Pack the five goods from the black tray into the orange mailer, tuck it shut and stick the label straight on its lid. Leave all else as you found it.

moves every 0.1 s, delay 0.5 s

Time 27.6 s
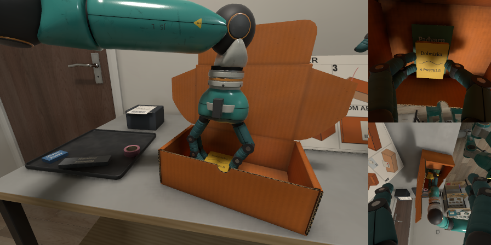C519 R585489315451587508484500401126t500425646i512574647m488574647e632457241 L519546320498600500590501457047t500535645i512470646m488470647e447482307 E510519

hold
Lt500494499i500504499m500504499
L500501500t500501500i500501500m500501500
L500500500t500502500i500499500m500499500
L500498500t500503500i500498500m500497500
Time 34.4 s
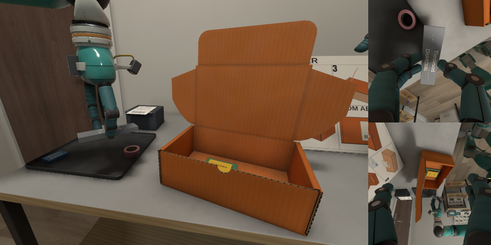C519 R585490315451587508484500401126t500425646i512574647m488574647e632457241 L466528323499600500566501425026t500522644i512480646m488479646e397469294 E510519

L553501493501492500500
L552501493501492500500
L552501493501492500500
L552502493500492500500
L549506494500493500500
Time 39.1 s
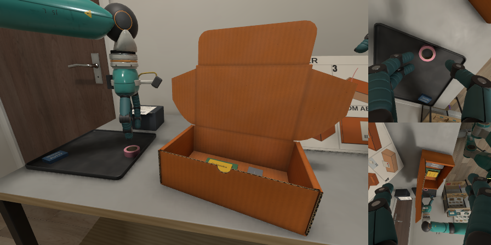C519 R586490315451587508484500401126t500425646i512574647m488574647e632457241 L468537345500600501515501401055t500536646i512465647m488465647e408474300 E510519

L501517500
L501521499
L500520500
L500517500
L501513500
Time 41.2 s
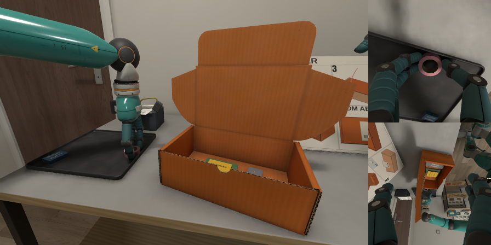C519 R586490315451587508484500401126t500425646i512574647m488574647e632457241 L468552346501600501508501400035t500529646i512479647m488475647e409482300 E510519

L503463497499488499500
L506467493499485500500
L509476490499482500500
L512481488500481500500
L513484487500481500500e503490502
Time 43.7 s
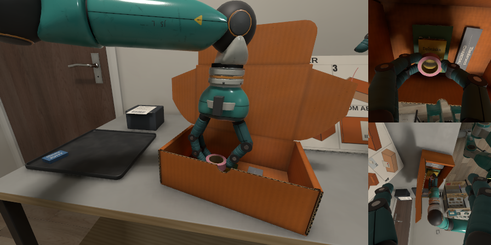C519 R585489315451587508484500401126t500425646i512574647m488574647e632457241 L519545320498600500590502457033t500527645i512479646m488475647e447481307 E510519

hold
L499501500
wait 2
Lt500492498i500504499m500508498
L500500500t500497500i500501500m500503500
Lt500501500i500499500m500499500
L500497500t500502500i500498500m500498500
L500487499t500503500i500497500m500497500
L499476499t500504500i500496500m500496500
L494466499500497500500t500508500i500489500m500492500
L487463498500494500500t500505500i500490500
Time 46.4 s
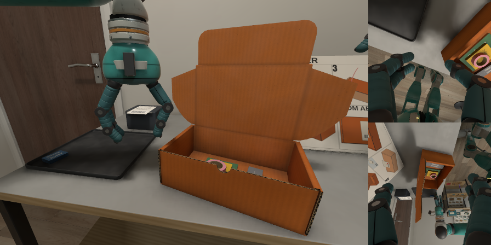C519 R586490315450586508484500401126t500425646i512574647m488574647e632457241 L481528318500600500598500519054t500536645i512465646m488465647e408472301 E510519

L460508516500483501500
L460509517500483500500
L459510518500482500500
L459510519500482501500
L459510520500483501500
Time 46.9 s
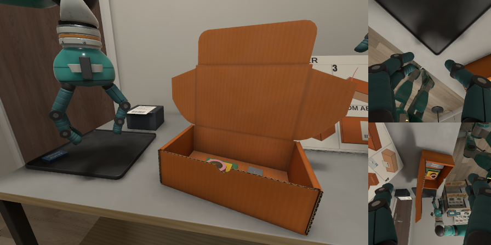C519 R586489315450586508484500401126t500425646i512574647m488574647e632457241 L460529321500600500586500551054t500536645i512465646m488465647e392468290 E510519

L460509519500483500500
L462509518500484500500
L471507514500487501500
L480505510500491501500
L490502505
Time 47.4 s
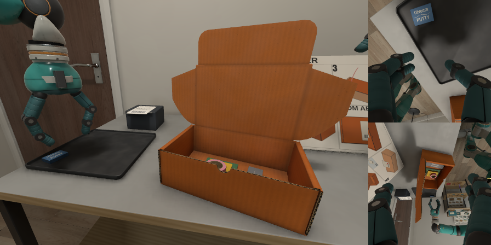C519 R586489315451586508484500401126t500425646i512574647m488574647e632457241 L435535332500600499562501579054t500536645i512465646m488465647e382467282 E510519

L497501501
hold
hold
L501509500500499500500
L501518499500498500500
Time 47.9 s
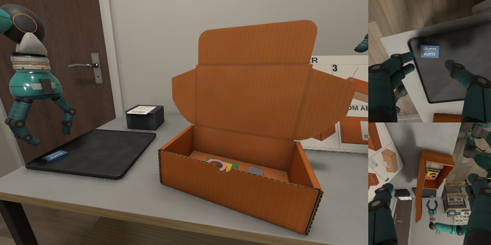C519 R586489315451587508484500401126t500425646i512574647m488574647e632457241 L419539340500600498541502591054t500536645i512465646m488465647e380468279 E510519

L501521498500497500500
L501520499e502504502
L500517499
L500512500
L500511500
L500509500
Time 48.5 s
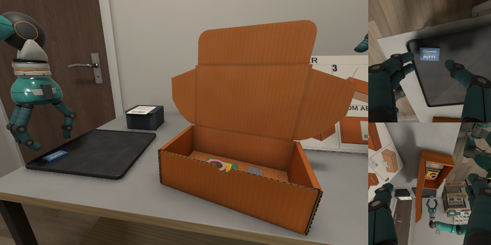C519 R585489315451587508484500401126t500425646i512574647m488574647e632457241 L419542340500600498540502592054t500536645i512465646m488465647e380470279 E510519

L500505500
hold
hold
L500503500t500496500i500504500m500504499
L500504500t500488500i500512500m500512499
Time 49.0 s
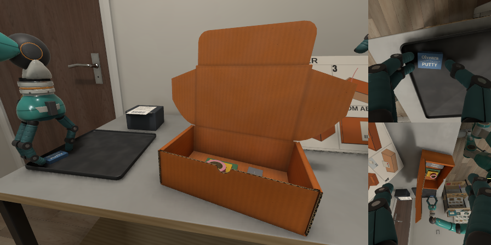C519 R585490315451587508484500401126t500425646i512574647m488574647e632457241 L419552339500600498538502592054t500536645i512465646m488465647e381473280 E510519

Lm500512500
L499504498499499501500t500488500i500510500m500511500
Lt500498499i500500499m500500499
Lt500494498i500503499m500502499
L499504498t500489497i500506498m500505498
L499503498
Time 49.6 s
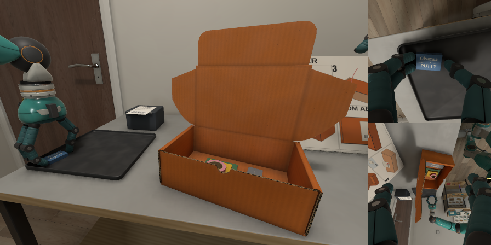C519 R585490315451587508484500401126t500425646i512574647m488574647e632457241 L419553340500600499538501592047t500533645i512469646m488469646e381473280 E510519

L499502498t500488497i500508498m500508498
L499500498
L499491499499502500500
L500480500500505500500
L503469499501511500500
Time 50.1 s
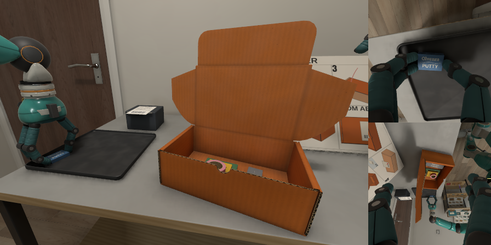C519 R585490315451587508484500401126t500425646i512574647m488574647e632457241 L419552340500600500537500593041t500530645i512472646m488472646e381473280 E510519

L508465496500515500500
L520471490500517499500
L532481485500519499500
L539488482499519500500
L541490481499518500500
L541490481500518500500
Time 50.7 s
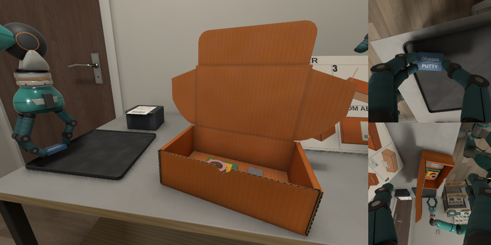C519 R585490315451587508484500401126t500425646i512574647m488574647e632457241 L419545339500600500545500589040t500530645i512473646m488472646e379469278 E510519

L541490480500519500500
L542490480499519500500
L542491481499518500500e519501518
L542492484500518500500e523501520
L543493487500518500500e527504521
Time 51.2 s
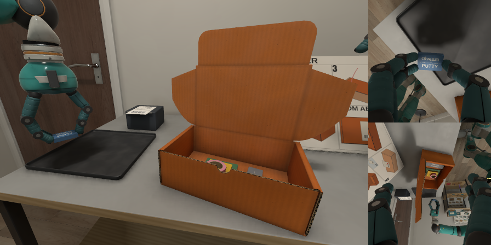C519 R586490315451587508484500401126t500425646i512574647m488574647e632457241 L436534331500600500573500568040t500530645i512473646m488472646e382467281 E510519

L544495490499518500500e531506522
L544497493499518500500e535505522
L545499497499519500500
L546499501500519500500
L546501502500518500500
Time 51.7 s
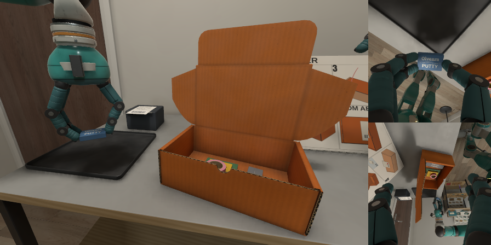C519 R585490315451587508484500401126t500425646i512574647m488574647e632457241 L459528321499600500592500538040t500530645i512473646m488472646e391468290 E510519

L545501502500518500500
L545501502500518500500
L546501503500518500500
L545503503501518500500
L542506502501517500500
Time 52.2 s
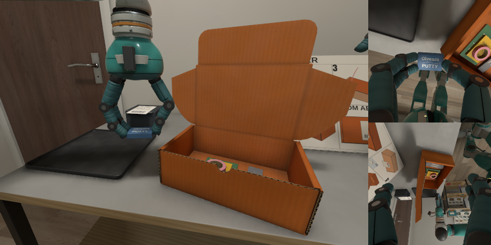C519 R585489315451587508484500401126t500425646i512574647m488574647e632457241 L482526318499600500600501507040t500530645i512473646m488472646e412471302 E510519

L531519502500513499500
L518531503500507499500
L507532502
L502524501501501500500
L500517500
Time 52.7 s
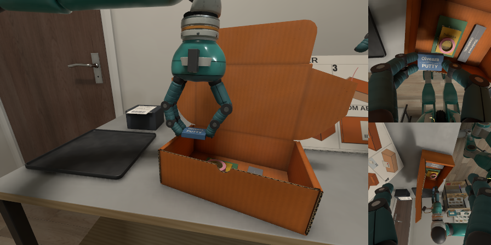C519 R585489315451587508484500401126t500425646i512574647m488574647e632457241 L507527319498600500596502472040t500530645i512473646m488472646e437473308 E510519

L499512500
L499507500
hold
hold
Rt500508500i500491500m500492500 Lt500495499i500504499m500504499
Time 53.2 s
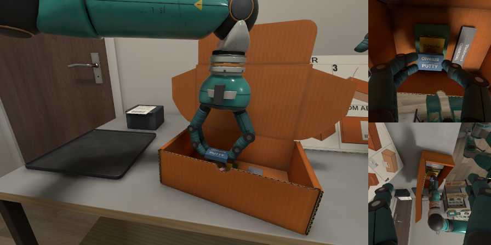C519 R585489315451587508484500401126t500425646i512574647m488574647e632457241 L519540320498600500590502457040t500530645i512473646m488472646e447479308 E510519

Rt500512500i500488500m500488500 L500500500t500501500i500501500m500501500
Rt500511500i500489500m500489500 Lt500502500i500499500m500499500
Rt500509499i500489499m500490499 L500497500t500503500i500497500m500497500
Rt500507500i500489500m500489500 L499487500t500503500i500496500m500496500
Rt500506500i500489500m500489500 L498475499500499500500t500506500i500493500m500493500
Rt500506500i500488500m500488500 L495466500498494499500t500504500
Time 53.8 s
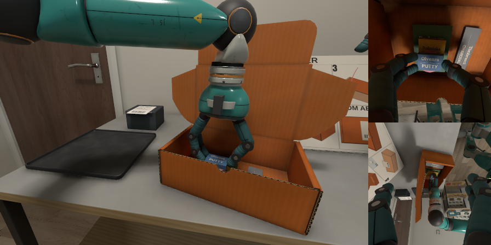C519 R586489315451587508484500401126t500425646i512574647m488573647e632457241 L519544320498600501590502456040t500530645i512472646m488472646e446481308 E510519

Rt500507500i500488500m500489500 L491464501497489498500
Rt500507500i500488500m500489500 L487471503496486498500
Rt500508500i500488500m500488500 L486478504495484497500
Rt500509500i500488500m500488500 L485482505495483497500i500499500
Rt500509500i500489500m500488500 L485483505495482497500
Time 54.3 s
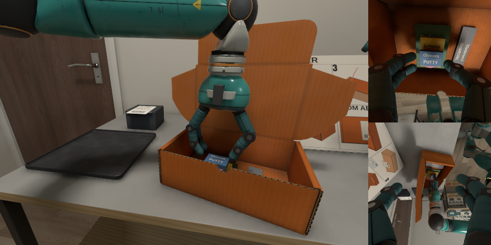C519 R585489315451587508484500401093t500442646i512553647m488553647e632457241 L519538320498600501590502457050t500535645i512468646m488468646e446478308 E510519

Rt500509500i500495500m500495500 L485484505494482497500
Rt500511500i500496500m500496500 L485484505494483497500
Rt500512500 L485484505495483498500
Rt500502499i500496499m500496499 L485484505495483498500
Rt500508498i500492498m500491498 L484484505495483497500
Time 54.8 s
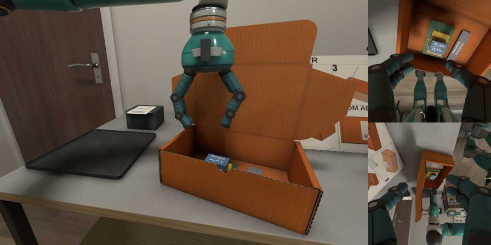C519 R586489315450586508484500401068t500452646i512537647m488538647e632457241 L513524321503600494598495480056t500537645i512464646m488464646e437472308 E510519

Rt500503500i500498500m500498500 L484484505495482497500
Rt500509499i500497500m500496500 L485484506495482497500
Rt500500501i500503501m500503501 L486485507495483497500
Ri500504500m500503500 L486486508495483497500
L487487510495483497500
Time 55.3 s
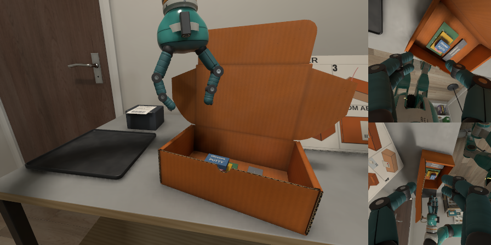C519 R586489315450586508484500401043t500468646i512528647m488529647e632457241 L504514324513598486598490517056t500537645i512464646m488464646e427469307 E510519

Rt500499500i500502500 L487488512495483497500
L487488513495483497500
L487489515495483497500
L488490516495482498500
L489491518495482498500
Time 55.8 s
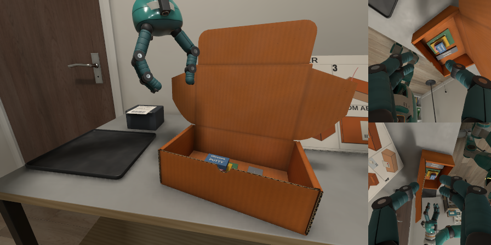C519 R586489315450586508484500401036t500472645i512526646m488526646e632457241 L496505328524596483586487550056t500537645i512464646m488464646e417467304 E510519

L489491519495483497500
L489492520495483497500
L489493521495483497500
L490493522495483497500
L490493522495483497500
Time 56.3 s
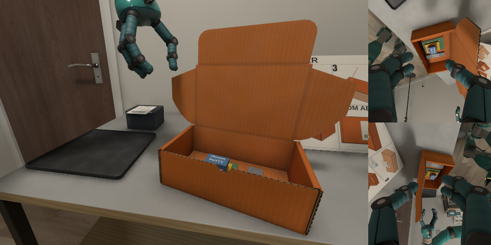C519 R586489315451587508484500401039t500471645i512528646m488527646e632457241 L489498335535592484564490576056t500537645i512464646m488464646e411465302 E510519

L491494520496484498500
L492495516497486498500
L495497509498492499500
hold
hold
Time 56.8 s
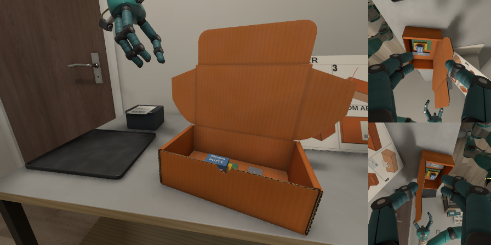C519 R585489315451587508484500401039t500471645i512528646m488527646e632457241 L483494347545589488535496594056t500537645i512464646m488464646e409464301 E510519

hold
hold
hold
B499503496
B498510488
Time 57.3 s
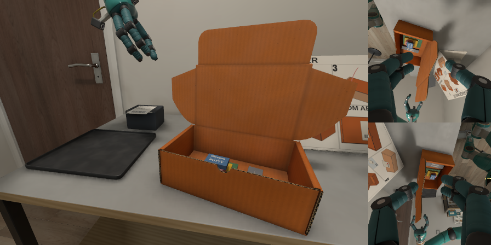C519 R585489315451587508484500401039t500471645i512528646m488527646e632457241 L480492354549587492516500599056t500537645i512464646m488464646e409463301 E510519

L499500500 B497517479
B497523473
B496528467
B496531463
B495532460
B495533460
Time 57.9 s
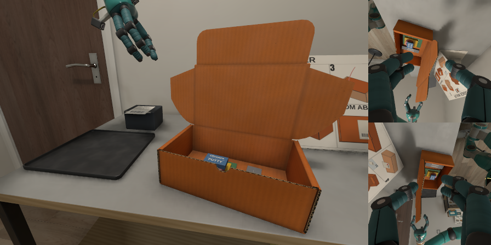C519 R586490315450586508484500401039t500471645i512528646m488527646e632457241 L480492354549587492516500599056t500537645i512464646m488464646e408463301 E510519

B496532461
B496529465
B496525470
B497520476
B498514483
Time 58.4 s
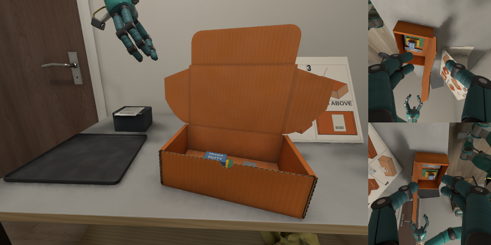C519 R586489315450586508484500401039t500471645i512528646m488527646e632457241 L480492354549587492516500599056t500537645i512464646m488464646e409463301 E510519

B499507491
hold
hold
hold
hold
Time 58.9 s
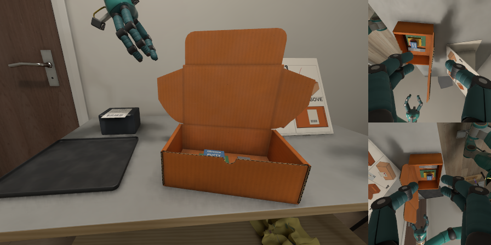C519 R585489315451587508484500401039t500471645i512528646m488527646e632457240 L480492354549587492516500599056t500537645i512464646m488464646e409463302 E510519

R498500502 L500501500i500501500m500501500
R495501512 L502505503t500495500i500505500m500505500
R491502524 L505510505500499500500
R485504536 L507513506i500505500m500505500
R480505544 L507512505t500496500i500505500m500505500
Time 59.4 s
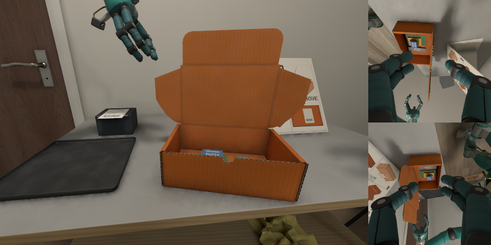C519 R586489315450586508484500401039t500471645i512528646m488527646e632457241 L480492354549587492516500599056t500537645i512464646m488464646e409463301 E510519

R480507543500499500500 L504507503t500498500i500502500m500502500
R482510537 L501502501t500491499i500507499m500506499
R486513525e481503521 Lt500499500i500502500m500502500
R491515514 Lt500493499i500506499m500506499
R496510506 Lt500502501i500499501m500499501
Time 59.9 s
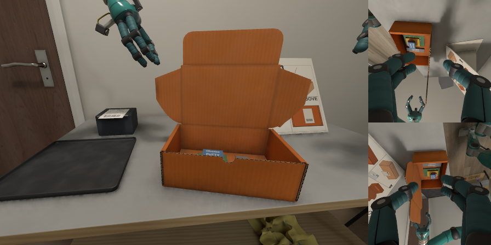C519 R582490325450586508484500401039t500471645i512528646m488528646e627459251 L482495356549587492515500599047t500533645i512468647m488468646e411465302 E510519

R499505502
hold
hold
Lt500501500
L500500500
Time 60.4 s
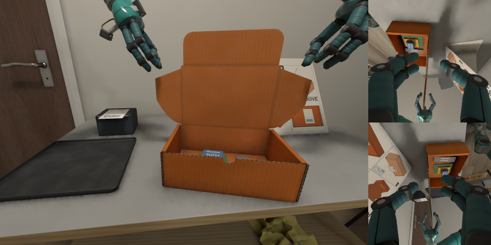C519 R573496341450586507485499401039t500471645i512528646m488528646e615462266 L483497356549587492515500599037t500527645i512473646m488473646e412465302 E510519

R499504501t500505500i500496500m500496500 L502505499t500495500i500506500m500506500
R498511504 L504513498t500495500
R496517505t500505500i500496500m500496500 L507518498t500495500i500506500m500506500
R494517504t500505500i500496500m500496500 L508518499t500499500i500502500m500501500
R492516502i500496500m500496500 L509517498t500495499i500504499m500504499
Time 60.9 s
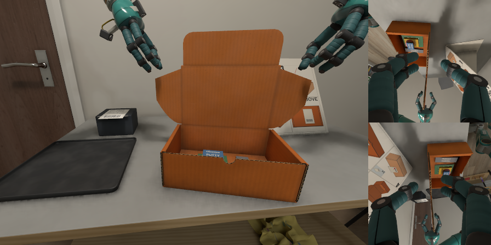C519 R573498342450586508485500401039t500471645i512528646m488528646e615463267 L483497356549587492515500599039t500529645i512473647m488473647e412466302 E510519

R492514501t500504499 L509515498t500497500i500501500m500502500
R494510501t500501500 L506511499t500497499i500503499m500503499
Rt500504499i500498500m500498500 Lt500500501i500499500m500500501
Rt500499500i500499500m500500501 L500501500i500499500m500499500
Li500499500m500499500
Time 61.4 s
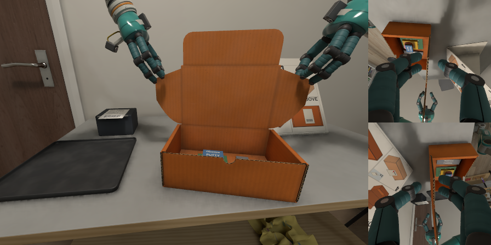C519 R571505344450586507485500401027t500478645i512523646m488522646e614466268 L486505356549587492515500599028t500524645i512479647m488478647e412469302 E510519

hold
hold
Rt500503501i500497501m500495500 Lt500495500i500504500m500504500
R500501500i500496500m500494499 L500501500t500494499i500505500m500505500
Rt500504500i500496500m500494499 Lt500494499
R500502500t500506500i500495500m500494500 L500502500t500494500i500505500m500505500
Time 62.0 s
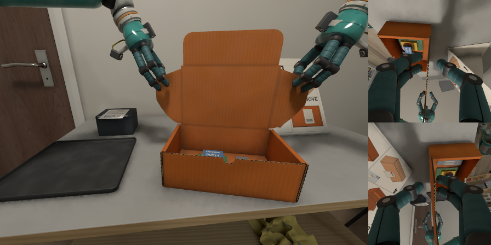C519 R568508345450586507485500401022t500480645i512520646m488520647e613468268 L488509355550587492515500599024t500521646i512480646m488480647e413471303 E510519

Rt500506500i500495500m500495500 Li500505500m500505500
R500501499500501500500t500505500i500495500m500495500 L500501499500499500500t500496500i500505500m500505500
R499500496500508500500t500505500i500495500m500494500 L500500496500493500500t500495500i500505500m500505500
R498499494500515500500t500505500i500495500m500494500e516495484 L500499493500485500500t500495500i500505500m500505500
R497498492500518500500t500505500i500495500m500500499 L500498492500481500500t500501500i500505500m500505500
R496498491499519501500t500501500i500495500m500502499 L500499491499481500500t500502500i500505500m500501500
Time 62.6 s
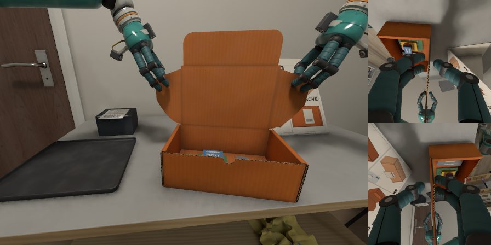C519 R568508345450586508485500401016t500482646i512516646m488515647e613468268 L488509355550587492515500599014t500515645i512484646m488484646e413472303 E510519

R496499492498519502500t500505498i500497499m500494498 L502499491497482499500t500493497i500503498m500504498
R495500493497518503500t500513493i500492496m500485495 L503499492496482498500t500482492i500508495m500509495
R494500493495517504500t500521488i500487492m500479491 L503499493495483497500t500475487i500513492m500516492
R493500493494517505500t500523486i500486492m500479490 L504499492493483497500t500476486i500513493m500518491
R493500494494517506500t500523487i500487493 L505500492493483496500t500477487
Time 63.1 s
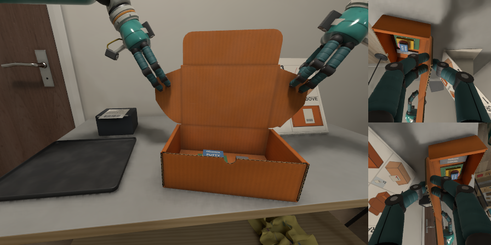C519 R568508343453587517466500406001t500490646i512508647m488509647e619467263 L488509353550587502496500600002t500510646i512492647m488491647e407471300 E510519

R492500494494516507500e504495494 L506500492493484495500
R491500494495516507500m500481491 L506500491493484495500
R491500494496517507500 L507499491494483494500
R490501493497517508500 L508500491495483493500
R490501493499516509500 L508501490497484492500
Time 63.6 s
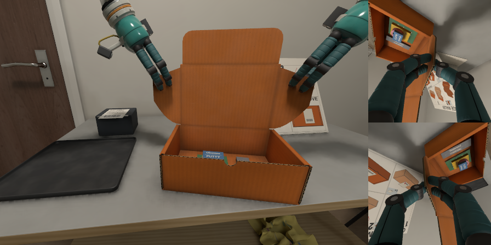C519 R566508339456586527437491423000t500492645i512504645m488508647e624465257 L489509349550586512463509593000t500508645i512496644m488491646e401470297 E510519

R489502493501516509500 L508502490499484491500
R489503493503516509500 L508503490500484490500
R489505491506515509500t500521489i500483492 L507505489503484490500t500479489i500516493
R489507490508515508500 L507507488505485490500
R490510488510514508500 L507510486508487489500
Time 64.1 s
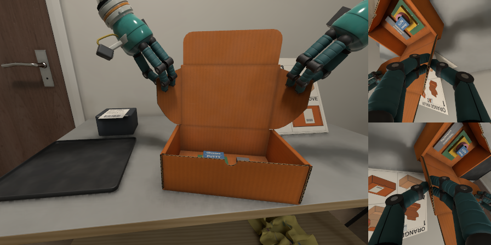C519 R563508336455583533419477446000t500492645i512505645m488507647e627464252 L491509345553583517440523577000t500508645i512495645m488492646e397470294 E510519

R489512486512512507500 L506513484510488490500t500481490i500518491m500519491
R489514486513511506500t500519489i500481490e506530487 L506515484511488491500e496539491
R490515488514511505500 L506516485512489491500e501557489
R492517489515509504500 L504519486513491492500e503566483
R494518489516506502500 L505520486514495493500i500520489e507570474
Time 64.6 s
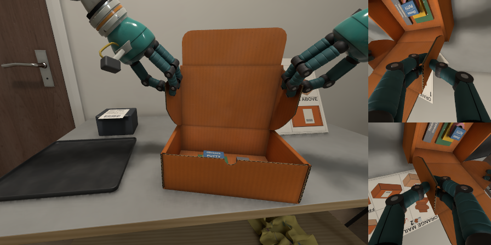C519 R558510331455573552411466470000t500493644i512507646m488508647e632464244 L494510339558573535424534555000t500507644i512493646m488491647e391472290 E510519

R496514492513503501500 L510516486512500496500e518588460
R498511495509501500500t500518491i500480489 L505515491509501498500e533603438
R499511495508499499500 L501514494507501499500i500523487m500517491e547597425
R499511495508498498500i500478488 L498515495507501500500e558578420
R499513495509498497500 L496519495508502500500e545551427
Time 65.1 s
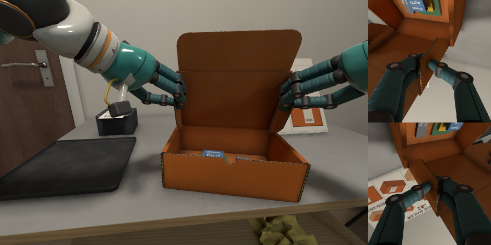C519 R553515324463554576409462482000t500494644i512508647m488508647e635479236 L497516331559553560420538545000t500506644i512492647m488491647e389495283 E510519

R499516494511497496500 L496523494510503501500t500483491e522526442
R499513496508497497500 L497519496508502501500e508511464
hold
L501506500
hold
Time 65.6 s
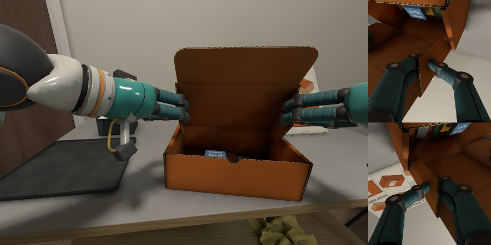C519 R552523319465536587409467477000t500493644i512508647m488507647e634493229 L497522326561535571421533551000t500506644i512491647m488492647e408541251 E510519

Rt500515493i500481490m500484492
R499500501500498500500t500507497i500492496m500493497
R500500501500497500500t500499500i500501500m500501500
R500500501500496500500t500498500i500502500m500502500 Lt500484492i500523486m500519490
R500500500500496500500t500497500i500503500m500503500
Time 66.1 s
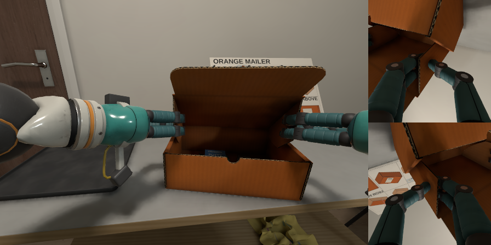C519 R552527317464528589408473471000t500493644i512508647m488507647e633500223 L496526324562526574422527556000t500506644i512492647m488491647e414548235 E510519

R501498496500494502500t500497500i500503500m500504500
R502495491499490504500t500489500i500510499m500511500
R506494488495489504500t500487500i500510499m500510500
R509494487492491502500t500487500i500507499
R511495490488496499500 Lt500485493i500523486
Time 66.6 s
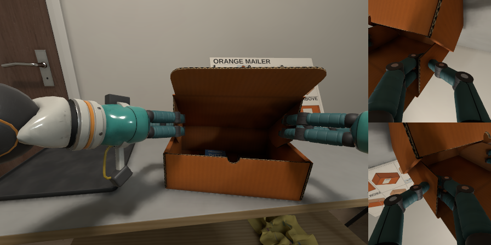C519 R551527317460527588409473468001t500491644i512511648m488509647e634499223 L496526324562526574422527556000t500506644i512492647m488491647e414548235 E510519

R515497494485501495500t500501501
R516496497484503493500
R516494497484504493500
R513487497484504493500t500502500
R509481497484504493500
